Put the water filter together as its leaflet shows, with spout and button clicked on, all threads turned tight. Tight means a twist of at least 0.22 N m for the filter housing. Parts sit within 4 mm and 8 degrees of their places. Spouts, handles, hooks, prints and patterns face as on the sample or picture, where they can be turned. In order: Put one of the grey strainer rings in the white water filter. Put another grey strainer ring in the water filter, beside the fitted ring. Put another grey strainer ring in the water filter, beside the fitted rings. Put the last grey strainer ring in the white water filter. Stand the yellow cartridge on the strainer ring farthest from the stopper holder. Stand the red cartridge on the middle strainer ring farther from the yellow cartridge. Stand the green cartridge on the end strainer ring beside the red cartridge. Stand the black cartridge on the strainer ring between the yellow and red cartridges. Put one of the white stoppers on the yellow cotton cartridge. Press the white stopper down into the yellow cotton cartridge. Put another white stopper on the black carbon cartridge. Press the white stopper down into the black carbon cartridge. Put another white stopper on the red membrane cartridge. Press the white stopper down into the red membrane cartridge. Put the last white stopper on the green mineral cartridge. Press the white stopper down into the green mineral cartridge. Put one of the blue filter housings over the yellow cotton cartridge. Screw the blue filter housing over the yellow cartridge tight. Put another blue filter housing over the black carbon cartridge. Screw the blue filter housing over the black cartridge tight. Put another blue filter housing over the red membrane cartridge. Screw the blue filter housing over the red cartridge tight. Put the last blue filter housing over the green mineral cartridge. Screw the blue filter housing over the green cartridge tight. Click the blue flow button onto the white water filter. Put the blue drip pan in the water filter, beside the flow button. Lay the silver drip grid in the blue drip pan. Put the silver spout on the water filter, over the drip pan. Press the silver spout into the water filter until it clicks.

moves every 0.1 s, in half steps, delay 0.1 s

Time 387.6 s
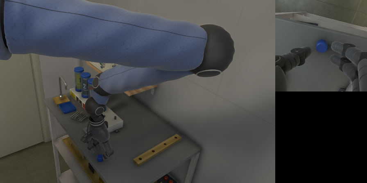C531 R479696436507599508425500566039t500468677i515530678m485530678e545546378

R498522498t500504500i500496500m500496500
R496510499502500500500t500505500
Rt500505500i500496500m500496500
Rt500505500i500496500m500496500
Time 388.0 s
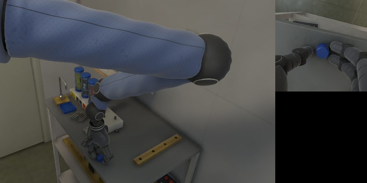C531 R479700436507599508425500566032t500472677i515527678m485527678e545551376

R498496500502500500500t500505500i500496500m500496500
R498496500502500502500t500505500i500496500m500496500
R498498498t500505500i500496500m500496500
R498498498t500505500i500496500m500496500
